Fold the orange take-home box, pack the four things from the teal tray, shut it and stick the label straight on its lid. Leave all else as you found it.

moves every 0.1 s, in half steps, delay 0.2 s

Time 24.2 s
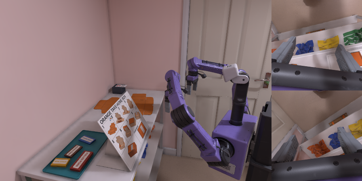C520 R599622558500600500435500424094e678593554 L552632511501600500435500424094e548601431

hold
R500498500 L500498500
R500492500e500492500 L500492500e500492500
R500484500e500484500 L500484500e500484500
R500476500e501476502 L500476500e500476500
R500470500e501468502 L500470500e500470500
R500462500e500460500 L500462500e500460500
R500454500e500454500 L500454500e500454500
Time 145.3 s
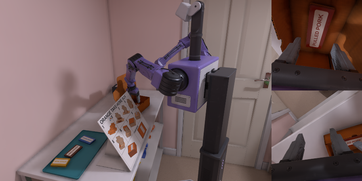C520 R545627598500600500437500422060e614526606 L490648593514596524414500551072e497552511

L446438409
L441456396
L440464392
L438470393499496498500
L438474399499488498500
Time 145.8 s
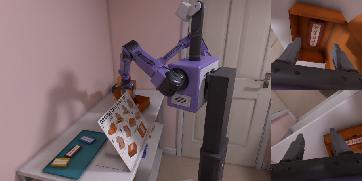C520 R545627598500600500437500422060e614526606 L480631575513596525414499550072e491532496

L437482407496476498500
L436486416496466498500
L434492420496458498500
L432494421497456500500
L432498421497456500500
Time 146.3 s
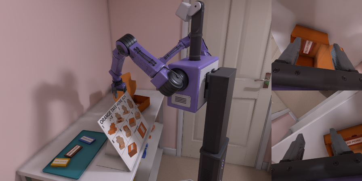C520 R545627598500600500437500422060e614526606 L465626553510596526407500536072e486523479

L432498421497456500500
L432500424497456500500
L432502424497456500500
L433506425497456500500
L432510424497456500500
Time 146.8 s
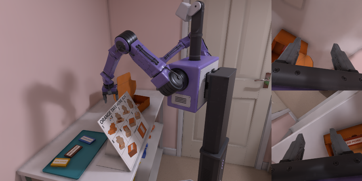C520 R545627598500600500437500422060e614526606 L449626535501597526400501500072e485518469

L432514427497456500500
L432520427497456500503
L438526427497456500500
L442534426497456500495
L449542428497456500500
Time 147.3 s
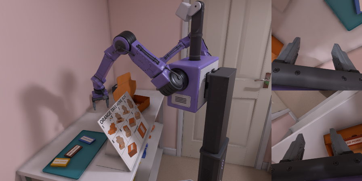C520 R545627598500600500437500422060e614526606 L433629517493597523406502465075e484519464

L456550427497456500500
L460556429497456500500
L464562428497456500500
L466564430498456501500
L467564429497458503500
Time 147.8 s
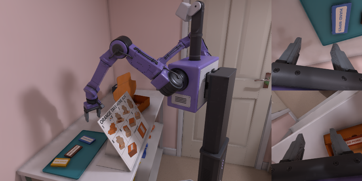C520 R545627598500600500437500422060e614526606 L422640500487598517425502434070e480523463

L472556438498462501500
L477546447497468500500
L486526470498480501500
L494512487
hold
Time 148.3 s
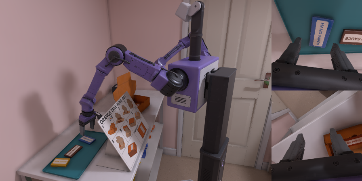C520 R545627598500600500437500422060e614526606 L415654485482598511449500414070e474532464

L503500500500500500500
hold
L500504500
L498524504500502500500
L498546507500504500500
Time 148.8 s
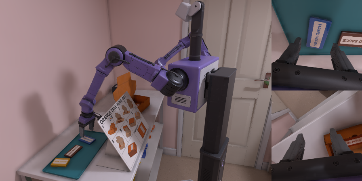C520 R545627598500600500437500422060e614526606 L415654485482598510451500413070e473533464

L499552506
L498544501
L500536500
L500532500
L501520502
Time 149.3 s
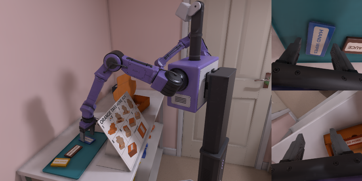C520 R545627598500600500437500422060e614526606 L415664486482598510449500414070e470540465

hold
L500502500
L502500499500500500460
L502500499500500500460
L500498500500500500460
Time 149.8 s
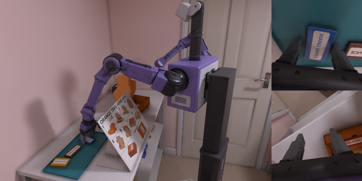C520 R545627598500600500437500422060e614526606 L415667486482598511449500414070e469543466

L500500500500500500490
L500500500500500500490
L500500500500500500490
L500498500
L500492500
L500482500
L500462500
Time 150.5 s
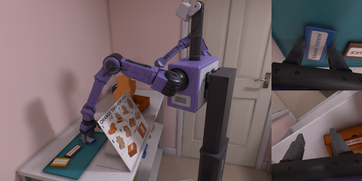C520 R545627598500600500437500422060e614526606 L415667486482598511449500414055e469543466

L500442500
L502430499
L502430499
L500454500
L500480500
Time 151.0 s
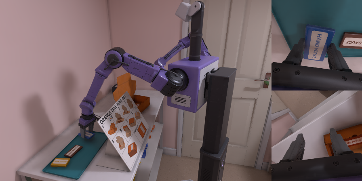C520 R545627598500600500437500422060e614526606 L415656486482598511449500414055e472536465

hold
hold
L500500500
L503496503500502500500
L511480522500514500500
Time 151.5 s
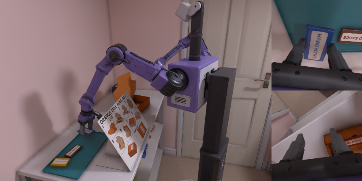C520 R545627598500600500437500422060e614526606 L415652486482598511449500414055e474532464

L521462545500526500500
L530448561500536500500
L533444569500540500500
L536442572500544500500
L537442570499544498500
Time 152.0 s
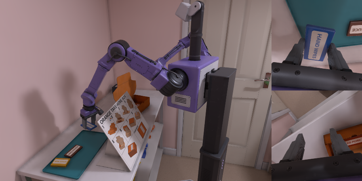C520 R545627598500600500437500422060e614526606 L419645494484598514435500424055e477528465

L539446569499544498500
L541452569499542498500
L549460569500542500500
L554466569500542500500
L560472570502542499500
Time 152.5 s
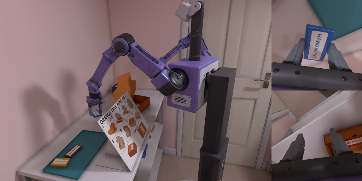C520 R545627598500600500437500422060e614526606 L428632511490598518413499451055e483521466

L564478569502544499500
L567484569502544499500
L567488569500542500500
L567492572500542500500
L565496573500542500500
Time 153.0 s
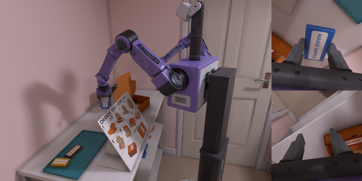C520 R545627598500600500437500422060e614526606 L442627527497598521401500485055e486517468

L565498573500542500500
L565502573502542499500
L564504572502544499500
L562504573502544499500
L562506573500542500500
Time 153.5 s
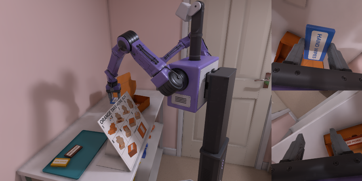C520 R545627598500600500437500422060e614526606 L458626544504598520402500519055e488519475

L562510576500540500500
L562516581500532500500
L562522589500520500500
L560530595
L560536598
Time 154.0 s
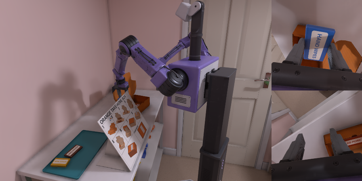C520 R545627598500600500437500422060e614526606 L472628562510598518413500549055e488525486

L558542602503500500500
L556548599
L550562589
L543578571
L527592545e512592540
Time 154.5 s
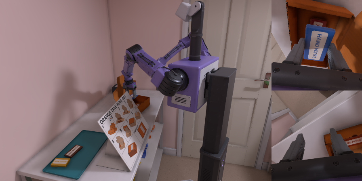C520 R545627598500600500437500422060e614525606 L485637583511598517414500551055e495538504

L513596523
L502582509
L498564501
L497544500e491542502
L499532498500500500500
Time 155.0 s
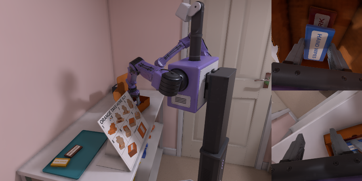C520 R545627598500600500437500422060e614526606 L491658594511598518414500551055e499558514

L499518498
L499508498500500500515
hold
hold
hold
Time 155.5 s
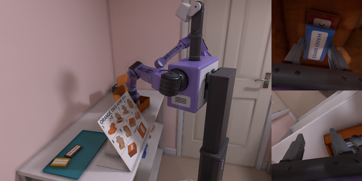C520 R545627598500600500437500422060e614526606 L491664593511598518414500551070e498564514

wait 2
L500466500
L499432498
L496398495
L494388487
L481390467
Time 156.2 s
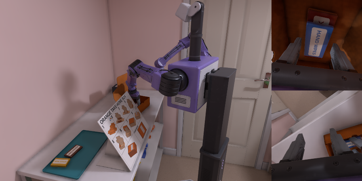C520 R545627598500600500437500422060e614526606 L490658593510598518414500550070e497560513

L466404443
L453428417
L446448402
L442462395
L438468393
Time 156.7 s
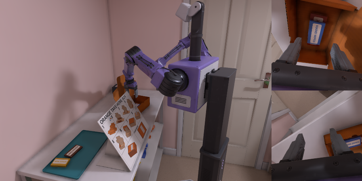C520 R545627598500600500437500422060e614526606 L485635584510598519414499550070e493539503

L437472394
L432478395
L426484398499498498500
L422490399499496498500
L420494400500496500500
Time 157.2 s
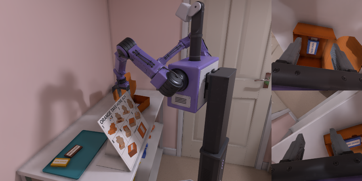C520 R545627598500600500437500422060e614526606 L471627560510598519414499551070e485527483

L420496403500496500500
L422498401e471510418
L422500401500496497500
L423504400
L423508400500496500500
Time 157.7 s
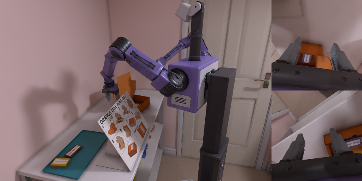C520 R545627598500600500437500422060e614526606 L452626537510598520412499548070e478526463

L426508400
L429508401500496500500
L430510399
L429512398502496499500
L429516398
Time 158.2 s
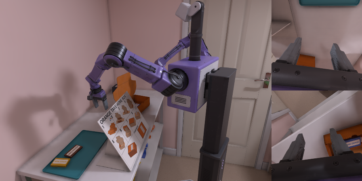C520 R545627598500600500437500422060e614526606 L435627514510597521411500546070e474531445

L430520399500496500496
L434530401500496500500
L438540403500496500500
L445552405500496500506
L449562407
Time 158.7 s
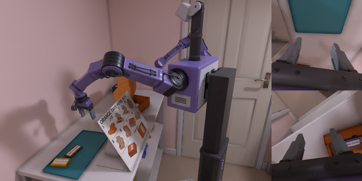C520 R545627598500600500437500422060e614526606 L418631490511597522410500543070e472539433

L455572410500496500500
L459578415
L465572425501496502500
L470560439
L482536463501498502500
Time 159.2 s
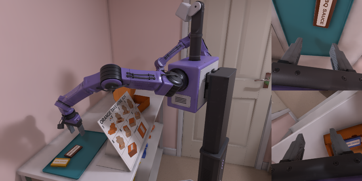C520 R545627598500600500437500422060e614526606 L407646468511597523409501541066e469552429

hold
hold
hold
hold
hold
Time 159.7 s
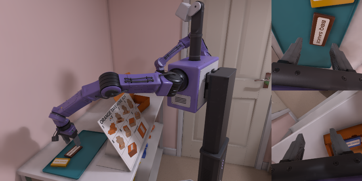C520 R545627598500600500437500422060e614526606 L403654459510597524408500540066e468559429

hold
L494524499500498500500
L490546498500496500500
L491556495
L493546498
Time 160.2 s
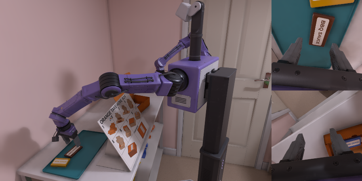C520 R545627598500600500437500422060e614526606 L402655460510597524408500539066e467559430

L496538498
L499532498
L502522499
hold
hold
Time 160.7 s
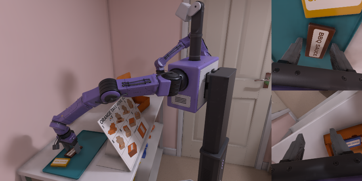C520 R545627598500600500437500422060e614526606 L401667459510597524407500538066e465567434

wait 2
L500498500500500500460
L500498500500500500460
L500500500500500500460
L500500500500500500490
L500500500500500500490
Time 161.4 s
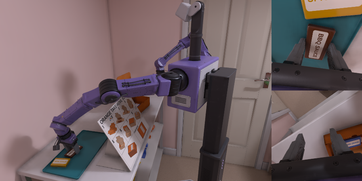C520 R545627598500600500437500422060e614526606 L401667459510597524407500538051e465568435

L500500500500500500490
hold
L500492500
L500482500
L500460500
L501442502
L501430502
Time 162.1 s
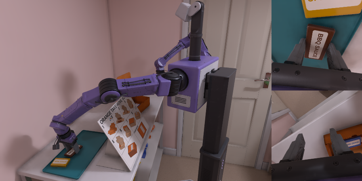C520 R545627598500600500437500422060e614526606 L401665459510597524408500538051e465567434

L502430499
L502452499
hold
hold
hold
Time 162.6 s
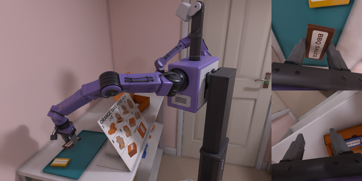C520 R545627598500600500437500422060e614526606 L401652459510597524408500538051e468558429

hold
L513474528
L527450555500502500500e509460492
L536430579e512450493
L543428587500504500500
